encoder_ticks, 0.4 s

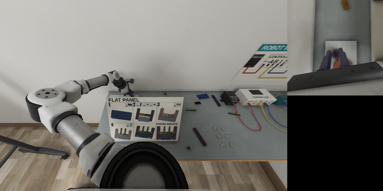R joints -62 99 114 91 53 51 67, 777 93 83, 12 -45 -88, -97 -23 -1, 24. Torso joints 678. Base. Camera 248 1 686, 65 0 -76, 0 -100 0
1340,3175,3345,3082,2646,2629,2813,24,678,0,0,2048

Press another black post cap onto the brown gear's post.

1419,3238,3387,3167,2683,2466,2545,32,678,0,0,2048
